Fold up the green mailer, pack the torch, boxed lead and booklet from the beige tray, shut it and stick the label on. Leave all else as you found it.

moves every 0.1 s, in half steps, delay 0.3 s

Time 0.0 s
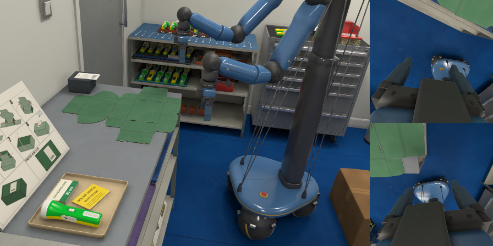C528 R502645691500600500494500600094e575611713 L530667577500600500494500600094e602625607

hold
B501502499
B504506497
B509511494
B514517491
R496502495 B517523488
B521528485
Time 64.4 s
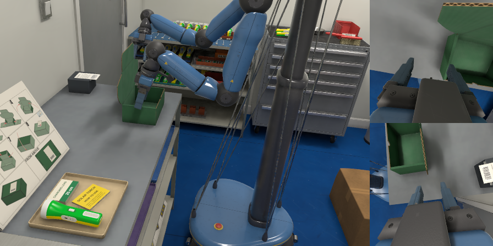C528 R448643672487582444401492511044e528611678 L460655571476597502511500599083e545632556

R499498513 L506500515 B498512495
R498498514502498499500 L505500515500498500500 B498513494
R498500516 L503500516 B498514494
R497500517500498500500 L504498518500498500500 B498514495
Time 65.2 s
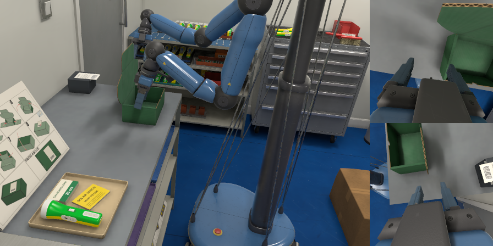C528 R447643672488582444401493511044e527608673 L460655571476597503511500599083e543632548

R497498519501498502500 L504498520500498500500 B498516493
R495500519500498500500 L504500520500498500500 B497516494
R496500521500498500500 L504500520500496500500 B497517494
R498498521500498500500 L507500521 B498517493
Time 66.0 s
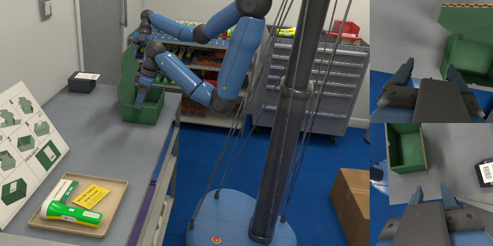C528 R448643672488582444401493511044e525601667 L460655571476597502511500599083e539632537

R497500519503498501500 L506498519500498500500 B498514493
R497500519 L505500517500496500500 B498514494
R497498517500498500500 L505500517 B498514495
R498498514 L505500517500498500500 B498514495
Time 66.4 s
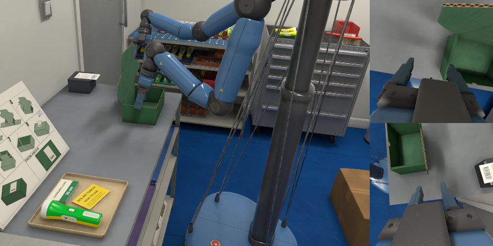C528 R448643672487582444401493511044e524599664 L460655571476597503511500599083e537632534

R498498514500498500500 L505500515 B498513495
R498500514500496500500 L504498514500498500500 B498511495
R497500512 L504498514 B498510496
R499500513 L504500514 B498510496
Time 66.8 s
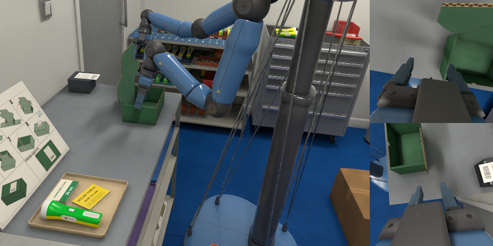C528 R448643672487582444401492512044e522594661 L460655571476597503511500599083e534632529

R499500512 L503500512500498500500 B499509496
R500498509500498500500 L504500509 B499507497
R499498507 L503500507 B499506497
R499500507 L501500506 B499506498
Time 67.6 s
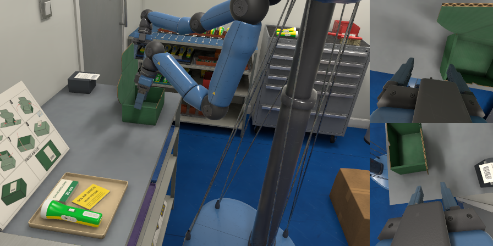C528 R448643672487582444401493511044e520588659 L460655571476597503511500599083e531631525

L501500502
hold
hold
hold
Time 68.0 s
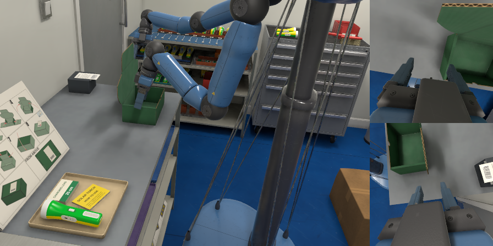C528 R448643672487582444401493512044e520587659 L460655572476597503511500599083e531631524

L501506478501488497500
L500510456502474495500
L491508440505468496500
L480502430505466498500
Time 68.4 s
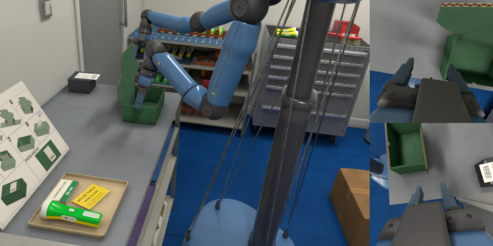C528 R448643672487582444401493512044e520587659 L460655572476597503511500599083e531631524

L474500417505468498500
L472500407505470498500
L471498404504472498500
L471498404502474499500
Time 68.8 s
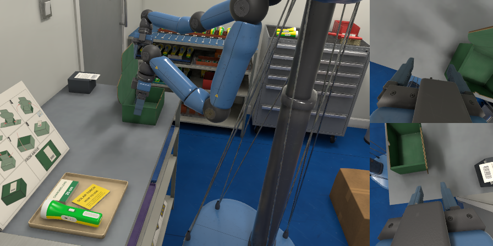C528 R448643672487582444401493512044e520587659 L457657557479598501486496599083e533632519

L472500403502474499500
L472500403502474499500
L471500404502474499500
L471500404502474499500
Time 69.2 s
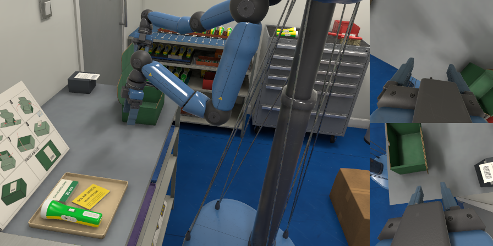C528 R448643672487582444401493512044e520587659 L451657535480598500465493593083e533632516

L471498404501474497500
L471498404501474497500
L471498404499474498500
L471500404499474498500
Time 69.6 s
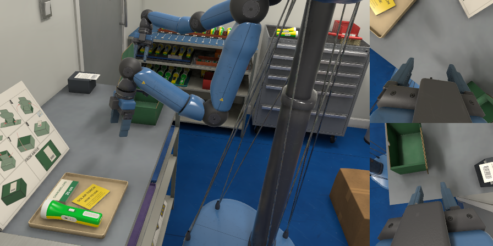C528 R448643672487582444401493512044e520587659 L445657514482598499447491584083e528631513

L472500403500474496500
L472500403502474495500
L473504405503474492500
L475514408505476487500
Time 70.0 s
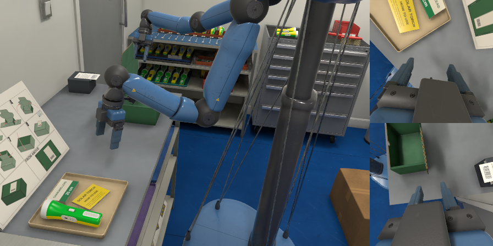C528 R448643672487582444401493512044e520587659 L439657492485599496431492572083e519629507

L479532422506478484500
L483554437504480485500
L490574457502482490500
L493584475501486497500
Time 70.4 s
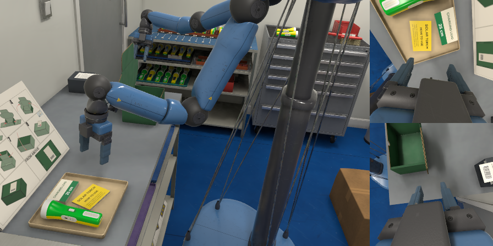C528 R448643672487582444401493512044e520587659 L433659471494600498418496557083e507623498

L498560490
L499526498
hold
hold
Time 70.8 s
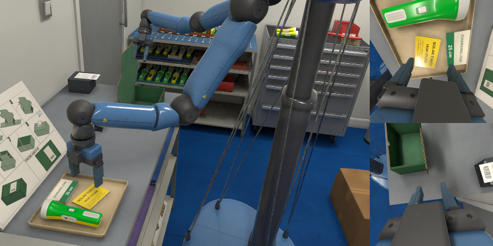C528 R448643672487582444401493512044e520587659 L431676463501600501411500546083e504621494

L501500502500500500500
hold
L500500500
hold
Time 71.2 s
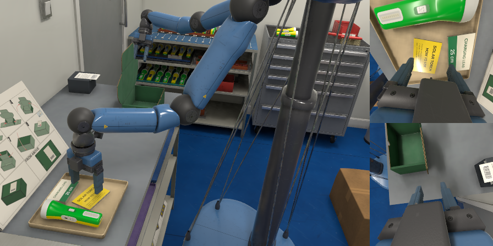C528 R448643672487582444401493512044e520587659 L431677463500600500411500546083e504621495

R502498499
L502498499
hold
hold
hold
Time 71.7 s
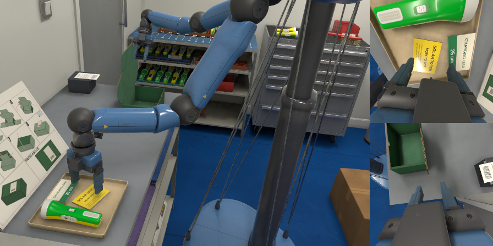C528 R448643672487582444401492512044e521588659 L431677463500600500411500546083e504621495

L507468497
L512448493500498500500
L513490490
L513540490500498500500
L508538494
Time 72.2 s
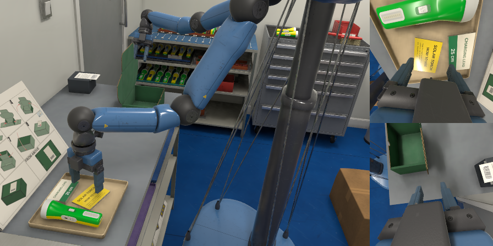C528 R448643672487582444401493512044e521588659 L432674462500600500411500546083e505621495

L501514497
hold
L500498500
hold
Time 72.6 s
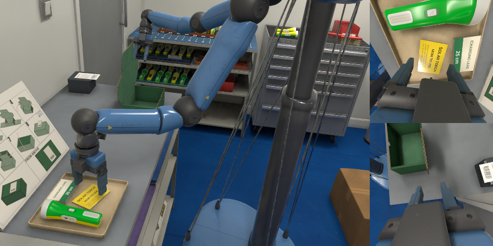C528 R448643672487582444401493512044e521588659 L434677460500600500411500545083e507622494

hold
L500518500500498500500
L500538500
L502540499499498498500
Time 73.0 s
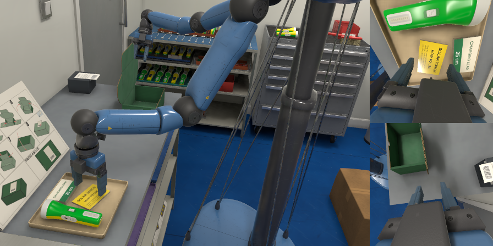C528 R448643672487582444401493512044e521588659 L434677460500600500411500545083e507622494

L502532499
L500518500
hold
hold
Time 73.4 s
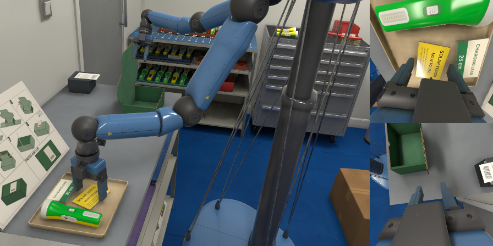C528 R448643672487582444401493512044e521588659 L434685460501600500410501543083e506622494

L500500500500500500495
hold
hold
hold
hold
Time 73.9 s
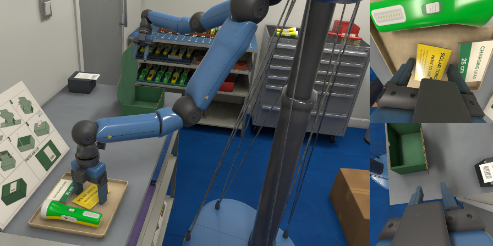C528 R448643672487582444401493512044e521588659 L434686460501600500410501543083e506622494

L502500499500500500495
hold
L500500500500500500495
hold
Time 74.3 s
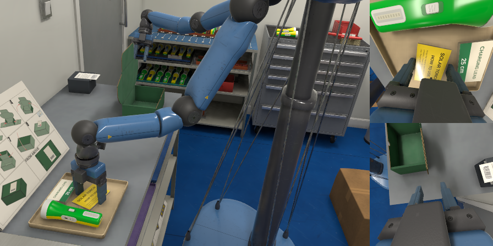C528 R448643672487582444401493512044e521588659 L434686460501600500410501543073e506622494

L500500500500500500495
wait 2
L500496500
L500486500
L501470502
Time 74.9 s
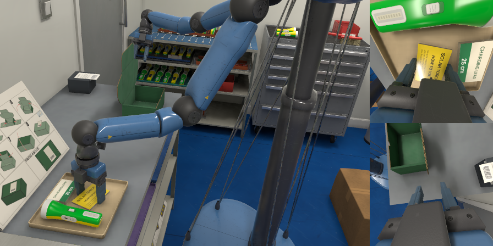C528 R448643672487582444401493512044e521588659 L434686460500600500410501543070e506622494

L502438510500504500500
L505412522501508502500
L506406534499512503500
L509412544498514505500
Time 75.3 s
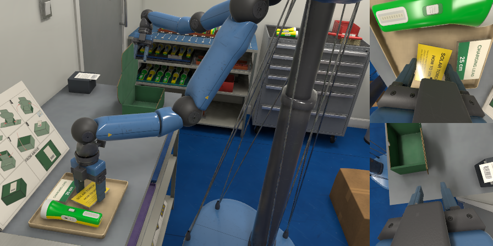C528 R448643672487582444401493512044e521588659 L434681461500600500410501544070e507622495

L510430557497518512500
L513452573495522518500
L519476588494526516500
L523490597496528511500
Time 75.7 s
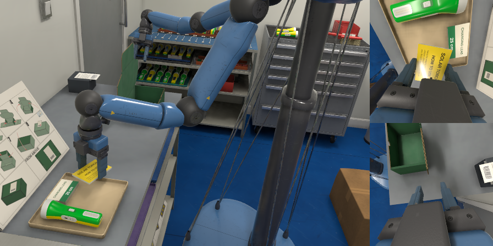C528 R448643672487582444401493512044e521587659 L435663467497600498414498551070e509624498

L525498601499528507500
L526500602500528504500
L527500600501528502500
L527500600501528502500
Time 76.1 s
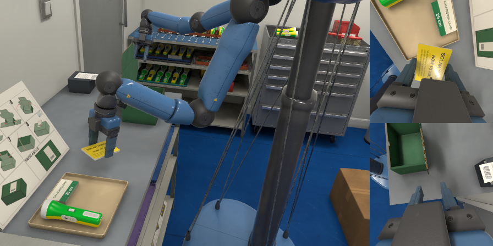C528 R448643672487582444401493512044e521587659 L439656489484599496427491568070e522630508

L527500602501528502500
L527500602503528501500
L526500602503528501500
L526500602502528499500
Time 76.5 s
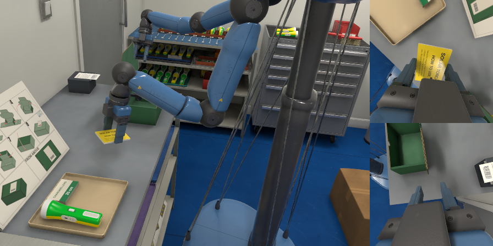C528 R448643672487582444401493512044e521587659 L445656511482598499444490582070e530632513

L527500600502528499500
L527500600502528499500
L526500602502528499500
L526500602502526499500
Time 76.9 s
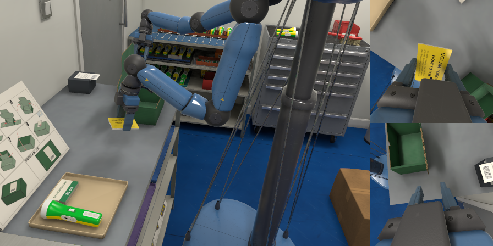C528 R448643672487582444401493512044e521587659 L451656534481598503462490592070e533632516

L523500601503524497500
L519500603503522497500
L513500604500518496500
L511500604500516496500
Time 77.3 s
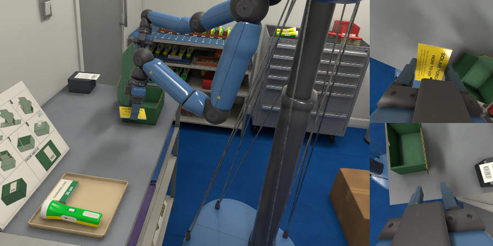C528 R448643672487582444401493512044e521588659 L456656556483598507482489598070e531632520

L510498603499514494500
L508498603497512493500
L508500602496512491500
L510500601494512492500
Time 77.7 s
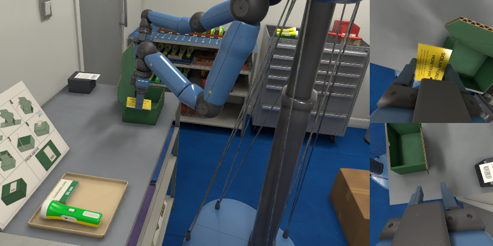C528 R448643672487582444401493512044e521588659 L459657579488599509495490599070e524629530

L510498601491510491500
L509500599491510489500
L505512596492512492500
L505530590496510495500
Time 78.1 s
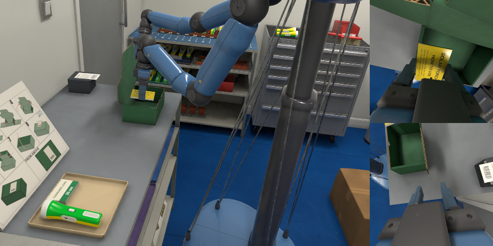C528 R448643672487582444401493512044e521588659 L461657602495600505503495600070e515621546

L500558565499506498500
L497582538503504501500
L494596516
L493596503
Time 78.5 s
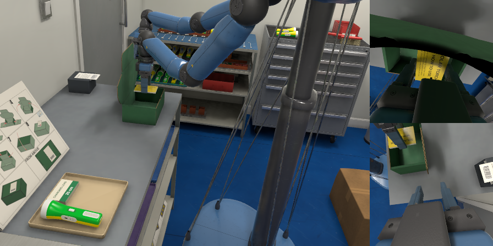C528 R448643672487582444401493512044e521588659 L462660620501600499510501600070e510613558

L495570498
L497538499
L499518498
L499508498
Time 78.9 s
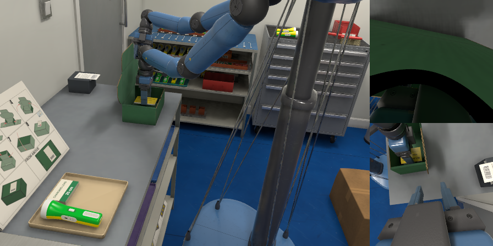C528 R448643672487582444401493512044e521588659 L461680626501600499512500599070e508608563

hold
hold
L500500500
hold
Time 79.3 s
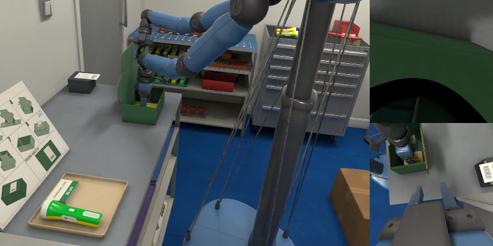C528 R448643672487582444401493512044e521588659 L461686626500600500512500599070e507607564

L502498499500500500511
L502498499
hold
hold
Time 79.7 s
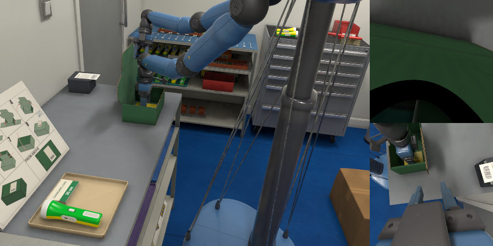C528 R448643672487582444401493512044e521588659 L461686625500600500512500599070e507607563

hold
hold
L500496500
L500476500
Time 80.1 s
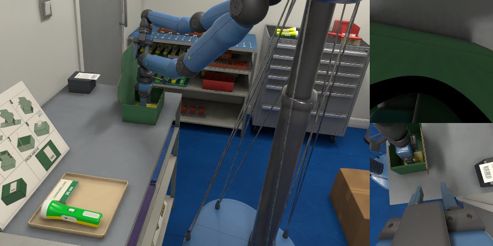C528 R448643672487582444401493512044e521587659 L461686625500600500512500599081e508607563

L500452500
L504426498
L507406495
L507404477500498500500
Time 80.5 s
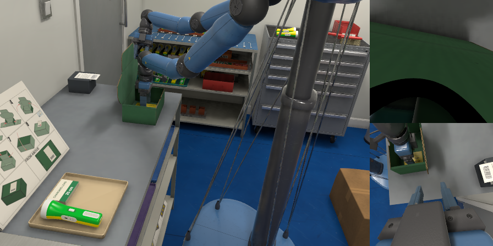C528 R448643672487582444401493512044e521588659 L461682626500600500512500599081e508608563

L504414455500494500500
L499444428501490502500
L494472407503488503500
L493490396507486506500
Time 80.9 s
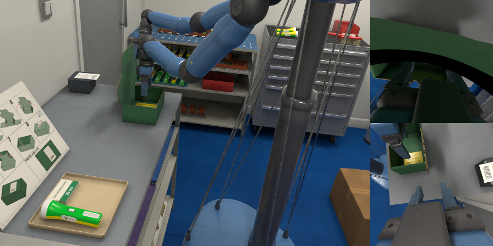C528 R448643672487582444401493512044e521587659 L462660621499600501510499600081e511613557

L492498397511486510500
L492502397509486511500
L493502394506486508500
L493500394503486507500
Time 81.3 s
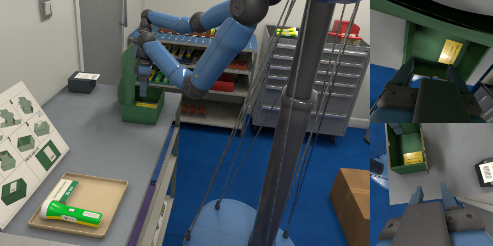C528 R448643672487582444401493512044e521587659 L461656599494600507500493600081e518624541

L491500395502484505500
L484502395500482504500
L480502395500480504500
L472500397499476503500
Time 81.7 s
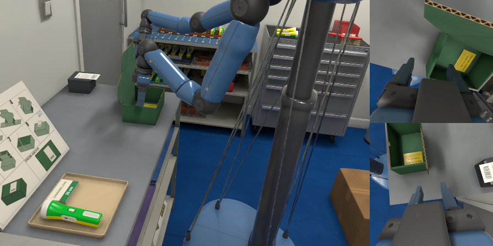C528 R448643672487582444401493512044e521587659 L459656576487599510489488599081e526630527

L464500398498472501500
L458502400498470501500
L453502403499468498500
L450500406499468498500
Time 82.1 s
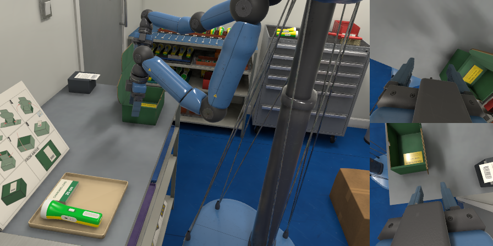C528 R448643672487582444401492512044e521587659 L453656553483598508472488595081e530631520

L450500406497468499500
L451500404498466496500
L451500404500466496500
L451500404498466496500
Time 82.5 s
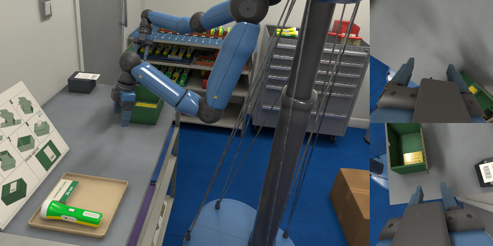C528 R448643672487582444401493512044e521588659 L444656534483598504453488587081e527631517

L452500405498466495500
L452500405501468493500
L452500405501468493500
L454500406500468489500
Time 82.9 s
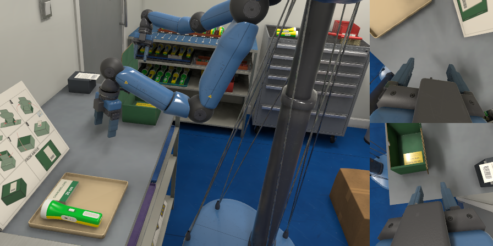C528 R448643672487582444401493512044e521588659 L432657510487599500429491570081e514628512

L455500408501466487500
L456500410503466488500
L456506410502468490500
L458524414500470496500
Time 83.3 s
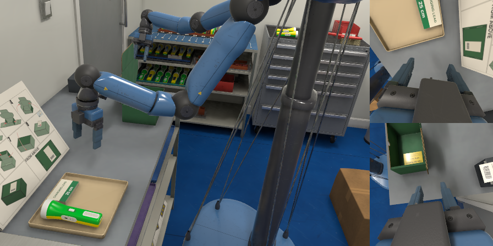C528 R448643672487582444401493512044e521588659 L423657492494600499415496553081e504623506

L463544422500470500500
L473570440498474501500
L483582457498482501500
L493558479499492503500
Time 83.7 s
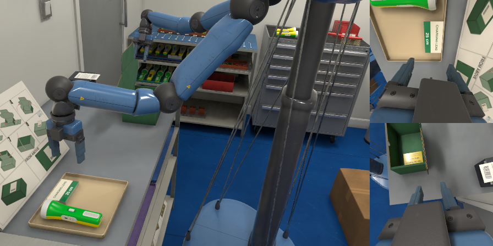C528 R448643672487582444401493512044e521588659 L414661472501600501405501530081e490613497

L498526495499498503500
hold
hold
L501500502
